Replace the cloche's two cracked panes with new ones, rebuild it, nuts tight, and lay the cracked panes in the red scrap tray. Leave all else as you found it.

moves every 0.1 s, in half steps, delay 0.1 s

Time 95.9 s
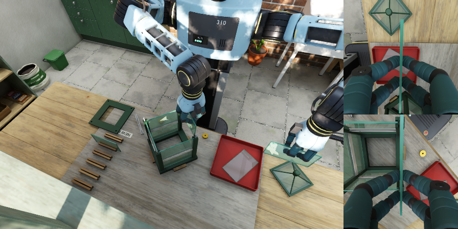C553 R507636349500600508593497537000t519495630i519507631m481506630r481494630e462570406 L585638314500600500460500408000t519506630i519494630m481494631r481506631e636581372

R499504505494500497500
R498502508494500497500
R496500509491500496500
R496502509
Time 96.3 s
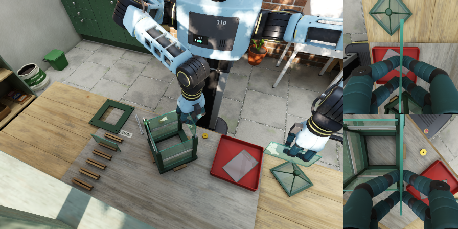C553 R507637349501600505593497538000t519495630i519507631m481506630r481494630e460569407 L585638314500600500460500408000t519506630i519494630m481494631r481506631e636581372

R496504509494500497500
R498508508
R497510506497500499500
R499510505
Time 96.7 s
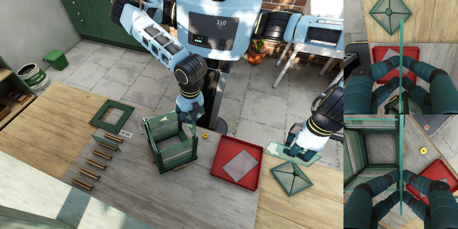C553 R507638350502600502593497538000t519495630i519507631m481506630r481494630e458569408 L585638314500600500460500408000t519506630i519494630m481494631r481506631e636581372

hold
hold
hold
hold
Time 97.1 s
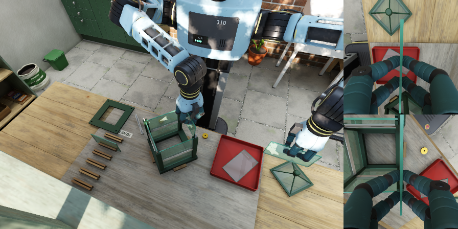C553 R507640350502600502593497538000t519495630i519507631m481506630r481494630e458569408 L585638314500600500460500408000t519506630i519494630m481494631r481506631e636581372

R498514504
R498532504
R498556504
R499576503
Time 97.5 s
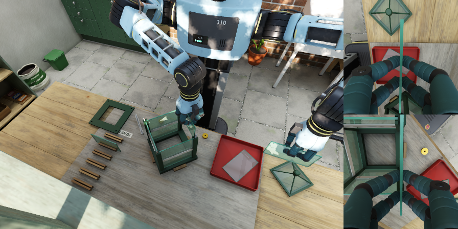C553 R507643350502600502593497538000t519495630i519507631m481506630r481494630e458571407 L585638314500600500460500408000t519506630i519494630m481494631r481506631e636581372

R499588503
R500596504m500465473r500532477
R499598505
R499600505
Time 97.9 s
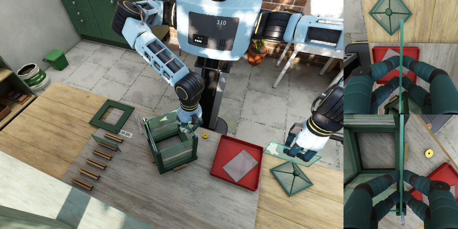C553 R507658350502600502593497538000t519495630i519507631m481506630r481494630e459577404 L585638314500600500460500408000t519506630i519494630m481494631r481506631e636581372

R499596505
R498588504
R498570504
R500554504
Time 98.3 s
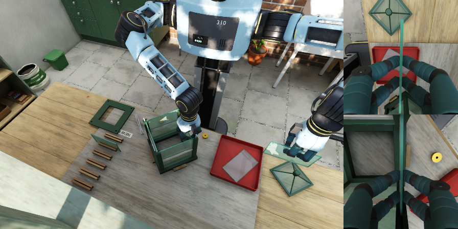C553 R507672350502600502593497538000t519495630i519507631m481506630r481494630e460584402 L585638314500600500460500408000t519506630i519494630m481494631r481506631e636581372

R499538505
R498530504
R498518504
hold
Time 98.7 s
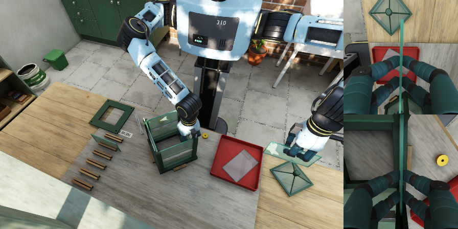C553 R507677350502600502593497538000t519495630i519507631m481506630r481494630e461587401 L585638314500600500460500408000t519506630i519494630m481494631r481506631e636581372

hold
R499500503
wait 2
Rt500518489i500473482m500472481r500525484
Rt500506497i500490495m500490495r500509496
Rt500499500i500501500m500501500r500499500
Rt500497500i500503500m500503500r500497500
Rt500495500i500505500m500505500r500495500
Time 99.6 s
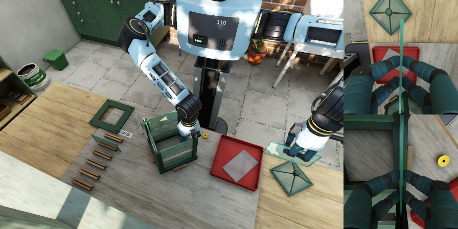C553 R507677350502600502593497538001t519492630i519509631m481509631r481492631e461587401 L585638314500600500460500408000t519506630i519494630m481494631r481506631e636581372

Rt500488500i500511500m500511500r500488500
Rt500488500m500511500
Rt500492500i500507500m500507500r500492500
hold
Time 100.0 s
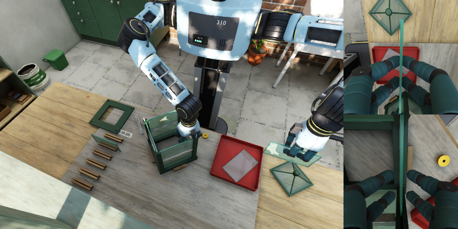C553 R507678350502600502593497538022t519481630i519519631m481519631r481482631e461587401 L585638314500600500460500408000t519506630i519494630m481494631r481506631e636581372

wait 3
R499496503
R499482503
R499460503
R498428504
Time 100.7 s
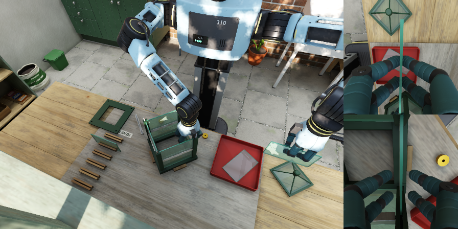C553 R507676350502600502593497538023t519480630i519519631m481519631r481480631e461586401 L585638314500600500460500408000t519506630i519494630m481494631r481506631e636581372

R498398504
R498368504
R499348503
R494336506e493424532 Lt500480489i499534473m499535474
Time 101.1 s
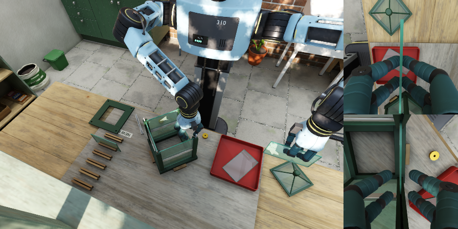C553 R507658350502600501593497538023t519480630i519520631m481519631r481480631e458577404 L585638314500600500460500408000t519506630i519494630m481494631r481506631e636581372

R485334511
R459348524
R428372543
R393412558
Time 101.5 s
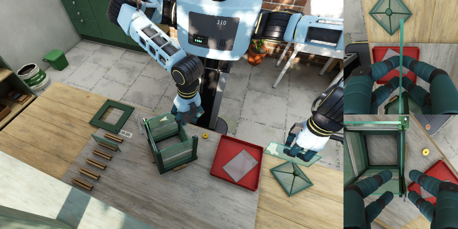C553 R502635352502600501593498538023t519480630i519520631m481519631r481480631e454566411 L585638314500600500460500408000t519506630i519494630m481494631r481506631e636581372

R367450573
R352486580
R350516581
R358550579501502502500
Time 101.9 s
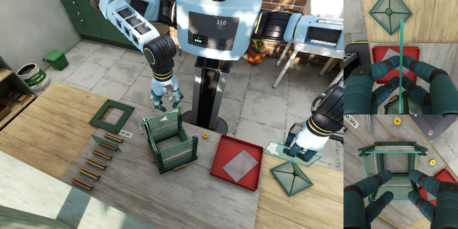C553 R482630362503600501593497538023t519480630i519520631m481519631r481480631e438564425 L585638314500600500460500408000t519506630i519494630m481494631r481506631e636581372

R370582571
R389612563e436548565
R406634553e445564549
R421648547499500503500e453574535
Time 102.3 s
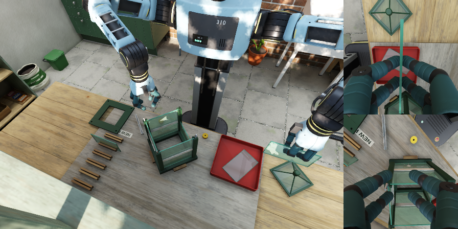C553 R463644371502600501593498537023t519480630i519520631m481519631r481480631e426571436 L585638314500600500460500408000t519506630i519494630m481494631r481506631e636582372

R429654542e455594526
R435656540e464592521
R441656537498500504500e470594520
R451646531e482584508
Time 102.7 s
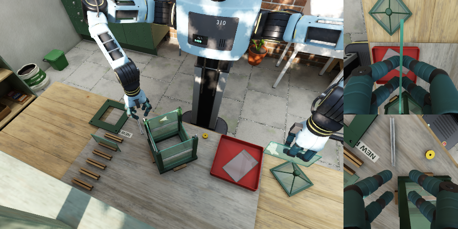C553 R453667376501600500593498537023t519480630i519520631m481519631r481480631e420585440 L585638314500600500460500408000t519506630i519494630m481494631r481506631e636582372

R466632525
R480604517
R492576510
R496546505e503528489
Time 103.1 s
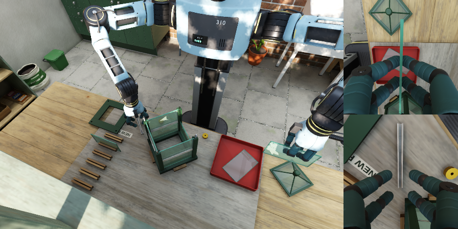C553 R448685379500600500593500537023t519480630i519520631m481519631r481480631e419594440 L585638314500600500460500408000t519506630i519494630m481494631r481506631e636581372

Re501516495
hold
hold
hold
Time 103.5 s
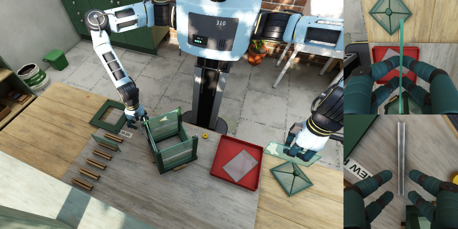C553 R448688379500600500593500537023t519480630i519520631m481519631r481480631e419596439 L585638314500600500460500408000t519506630i519494630m481494631r481506631e636582372

R501512502
R503524501500502500500
R503534501
R503538501
R501536502
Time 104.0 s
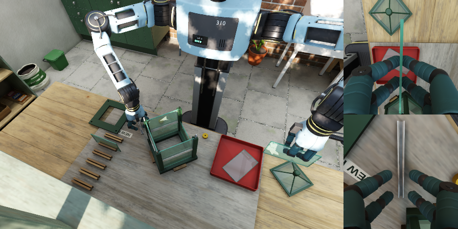C553 R448692378500600500593500536023t519480630i519520631m481519631r481480631e419598438 L585638314500600500460500408000t519506630i519494630m481494631r481506631e636582372

R501532502
R501522502
hold
R499506503
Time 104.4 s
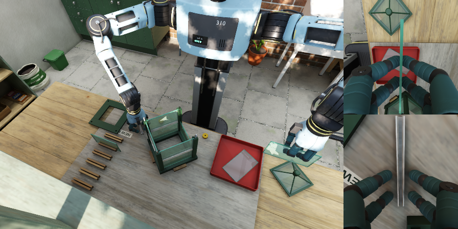C553 R448697378500600500593500536023t519480630i519520631m481519631r481480631e420600436 L585638314500600500460500408000t519506630i519494630m481494631r481506631e636582372

R499502503
hold
hold
Rt500503500i500495500m500496500r500504500
hold
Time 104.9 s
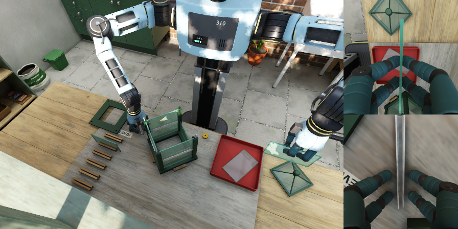C553 R448697378500600500593500536022t519481630i519519631m481519631r481481631e420600436 L585638314500600500460500408000t519506630i519494630m481494631r481506631e636582372

Rt500503500m500496500
Rt500503500i500495500m500496500r500504500
Rt500503500i500495500m500496500r500504500
Rt500503500m500496500
Rt500503500i500495500m500496500r500504500
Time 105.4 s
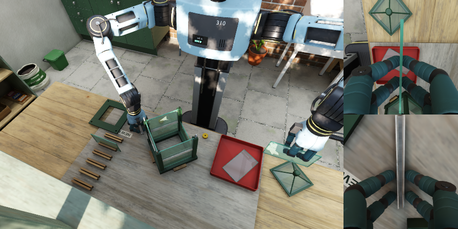C553 R448697378500600500593500536011t519485630i519512631m481513631r481486631e420600436 L585638314500600500460500408000t519506630i519494630m481494631r481506631e636582372

Rt500503500i500495500m500496500r500504500
Rt500499501i500499500m500499500r500501500
Rt500505498i500491496m500491496r500509496
Rt500511495i500482491m500482491r500517492 Lt501480489i499533474m499535474r499463470
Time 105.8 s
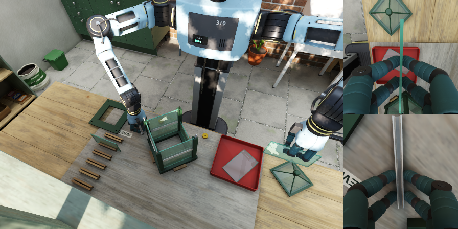C553 R448697378500600500593500536008t519486631i519511632m481512631r481487631e420600436 L585638314500600500460500408000t519506630i519494630m481494631r481506631e636582372

Rt500515493i500477487m500477487r500523488
Rm500478488
Ri500479488
Rr500521489
hold
R501494502
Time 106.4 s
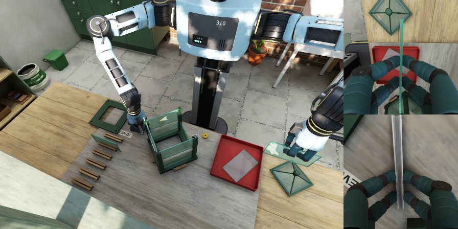C553 R448697378500600500593500536005t519488630i519509630m481510630r481489630e420600436 L585638314500600500460500408000t519506630i519494630m481494631r481506631e636582372

R501480502
R501460502
R499428503
R499398503
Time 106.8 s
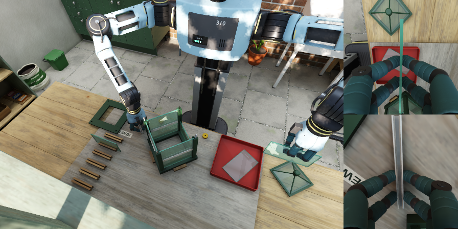C553 R448693378500600500593500536005t519488630i519509630m481510630r481489630e419598438 L585638314500600500460500408000t519506630i519494630m481494631r481506631e636582372

R501368502
R501346502
R504332500e496440533
R510328497503500501500
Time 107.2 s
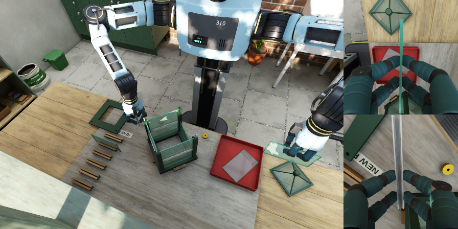C553 R448671378500600499593500536005t519488630i519509630m481510630r481489630e417591444 L585638314500600500460500408000t519506630i519494630m481494631r481506631e636582372

R526330489
R548338479505500501500
R578356463
R604380448506500503500e554438410
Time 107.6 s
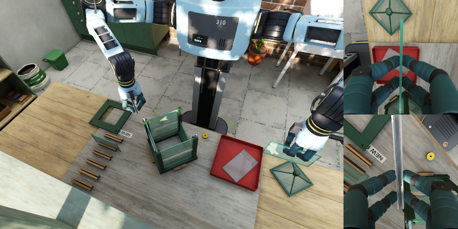C553 R454647375499600500593500536005t519488630i519509630m481510630r481489630e419582443 L585638314500600500460500408000t519506630i519494630m481494631r481506631e636581372

R629414436506500503500e571444389
R644442429508498502500e589454376
R653466424508498502500
R657482424507498500500
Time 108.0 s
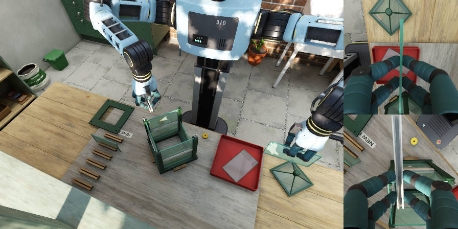C553 R474636365497600505593501536005t519488630i519509630m481510630r481489630e432574426 L585638314500600500460500408000t519506630i519494630m481494631r481506631e636582372

R655492425505500501500
R650500428505500501500
R629514438
R603530451503500501500
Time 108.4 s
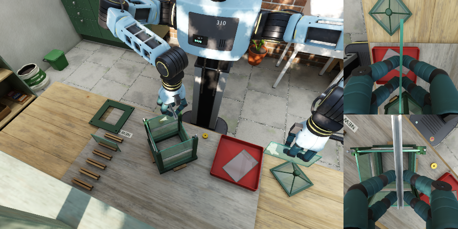C553 R497635354496599509593501536005t519488630i519509630m481510630r481489630e451574409 L585638314500600500460500408000t519506630i519494630m481494631r481506631e636582372

R573546466
R548556479
R526558489
R513554495
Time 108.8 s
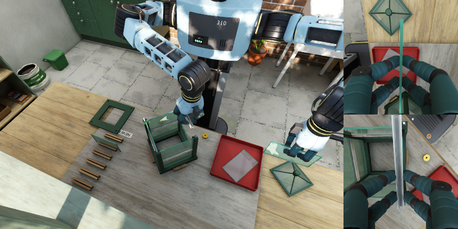C553 R507642350495599510593501536005t519488630i519509630m481510630r481489630e460578403 L585638314500600500460500408000t519506630i519494630m481494631r481506631e636582372

R504538500
hold
R499506503500498500500
R499500503
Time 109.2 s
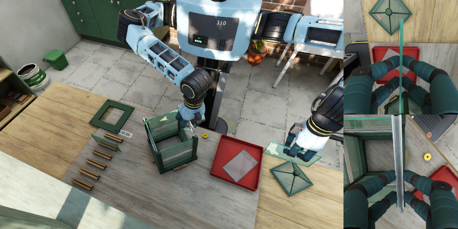C553 R507647349496599510593501536005t519488630i519509630m481510630r481489630e461580402 L585638314500600500460500408000t519506630i519494630m481494631r481506631e636582372

hold
hold
R499500503
R499504503499502498500
R499508503499504498500
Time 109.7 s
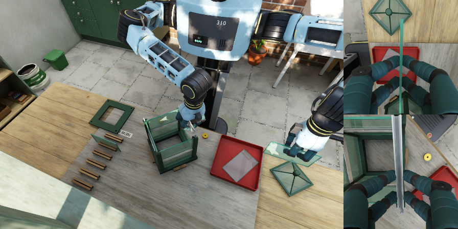C553 R508647349496599510593500537005t519488630i519509630m481510630r481489630e461581402 L585638314500600500460500408000t519506630i519494630m481494631r481506631e636582372

R500512504499506498500
R500514504
R500514504
R499514503
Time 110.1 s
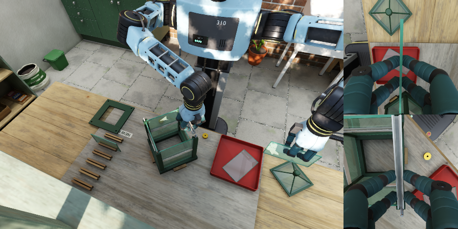C553 R508649349496599510594500535005t519488630i519509630m481510630r481489630e461582402 L585638314500600500460500408000t519506630i519494630m481494631r481506631e636582372

R498512501
R500510500
R500508500
R500506500497500499500
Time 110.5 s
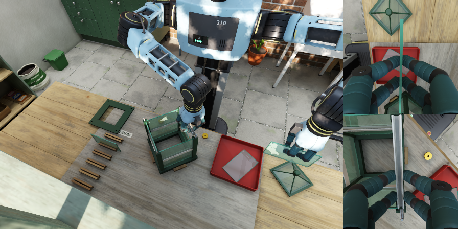C553 R508651349497599510594500535005t519488630i519509630m481510630r481489630e461583402 L585638314500600500460500408000t519506630i519494630m481494631r481506631e636582372

R499504503495500499500
R498502504492500498500
R498502504491500496500
R498502504491500496500
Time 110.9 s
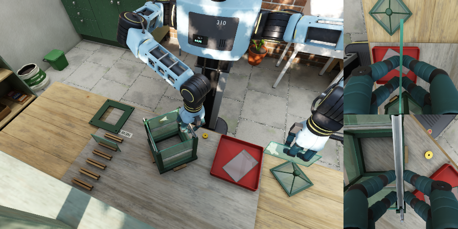C553 R508652349497600507594500535005t519488630i519509630m481510630r481489630e460582402 L585638314500600500460500408000t519506630i519494630m481494631r481506631e636582372

R498502504491500496500
R499502503491500496500
R499504505492500498500
R499506505
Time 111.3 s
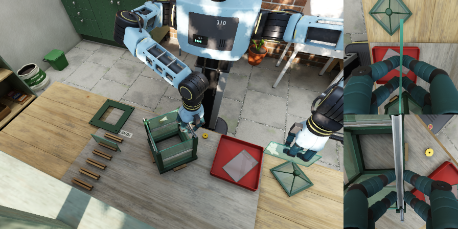C553 R508653349499600502594500535005t519488630i519509630m481510630r481489630e457582403 L585638314500600500460500408000t519506630i519494630m481494631r481506631e636582372

R499508505 Lt499480489
R499510505497500499500
hold
hold
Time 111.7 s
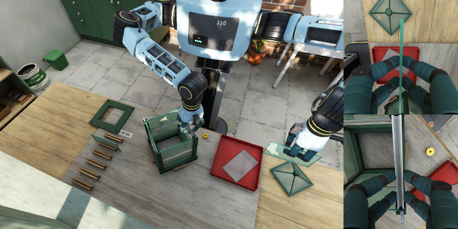C553 R508654349500600500594500534005t519488630i519509630m481510630r481489630e456582404 L585638314500600500460500408000t519506630i519494630m481494631r481506631e636582372

hold
R498500504i500480489m500480489r500522488
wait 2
R499512503
R499528503
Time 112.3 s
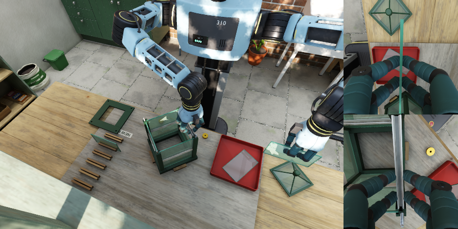C553 R508654349500600500594500534005t519488630i519509630m481510630r481489630e456582404 L585638314500600500460500408000t519506630i519494630m481494631r481506631e636582372

R499552503
R499568503
R499576503
R500572504
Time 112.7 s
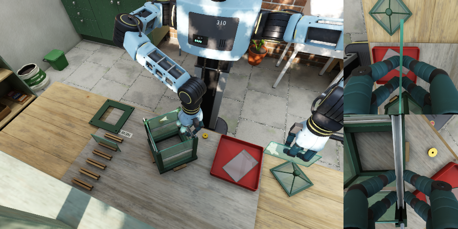C553 R508662349500600500594500534005t519488630i519509630m481510630r481489630e457587402 L585638314500600500460500408000t519506630i519494630m481494631r481506631e636582372

R498558504
R499544505
R498532504
R499526505
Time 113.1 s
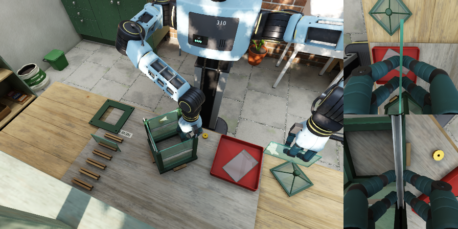C553 R508671349500600500594500535005t519488630i519509630m481510630r481489630e457591402 L585638314500600500460500408000t519506630i519494630m481494631r481506631e636582372

R499518503
hold
hold
hold
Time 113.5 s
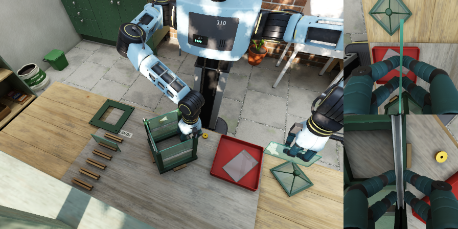C553 R508674349500600500594500534005t519488630i519509630m481510630r481489630e458592401 L585638314500600500460500408000t519506630i519494630m481494631r481506631e636582372

hold
Rt500510496i500484492m500484493r500517492
Rt500503499i500495498m500495498r500506498
Rt500499500i500501500m500501500r500499500
Rt500497500i500503500m500503500r500497500
Rt500495500i500505500m500505500r500495500
hold
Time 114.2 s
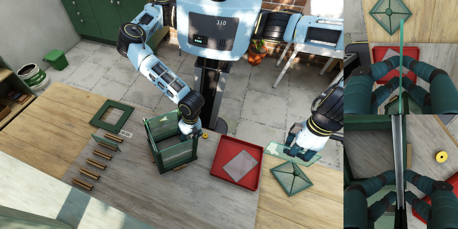C553 R508674349500600500594500534011t519485630i519512631m481513631r481486630e458592401 L585638314500600500460500408000t519506630i519494630m481494631r481506631e636582372

Rt500498500i500505500m500505500
Rt500499500i500505500m500504500r500497500
hold
Rt500499500i500503500m500502500
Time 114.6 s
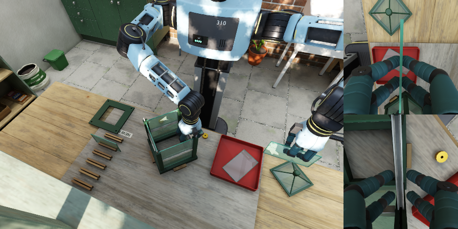C553 R508674349500600500594500534019t519482630i519518631m481518631r481482630e458592401 L585638314500600500460500408000t519506630i519494630m481494631r481506631e636582372

R499496503t500499501r500498501 L496498505
R499480503t500499501 L484494512500504500500
R499460503e499478503 L465490523499510498500
R498432504e497462506 L436484537499518498500
R498408504 L410478553499526498500
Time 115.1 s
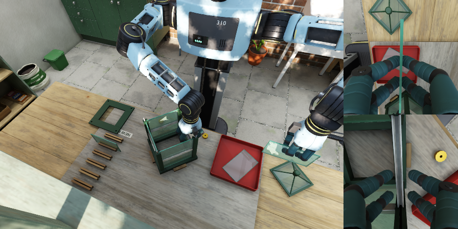C553 R508671349500600500594500534021t519481631i519519631m481519631r481481631e457589402 L582638315500600500458500409000t519506630i519494630m481494631r481506631e635581371

R498390504 L382472567499532498500e446464476
R498380504 L364468577499538498500
R498376504 L354466583498540497500
R492378507502498499500 L350466588498542497500
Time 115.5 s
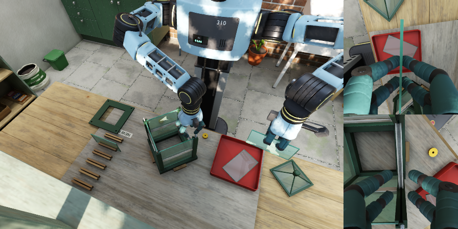C553 R508655349500600500594500534021t519481631i519519631m481519631r481480631e456581404 L565634324501600499444500417000t519506630i519494630m481494631r481506631e626575367

R471386514502492499500 L346466590499544498500
R447400524502484499500 L346466590499544498500e386460476
R409430539500474500500 L345466591497544499500e379460483
R378460553500466500500 L345466591497544499500e372462492
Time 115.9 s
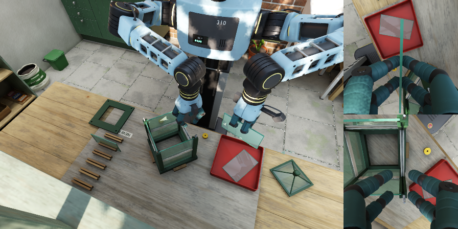C553 R503638351500600500592500539021t519481631i519519631m481519631r481480631e450574409 L542629336503600497427500432000t519506630i519494630m481494631r481506631e610569363

R355486562500458500500 L346466590497544499500
R345500568500454500500 L352470587497542499500
R341506568501452502500 L369484577498538501500
R339508569501452502500 L390504565498532501500
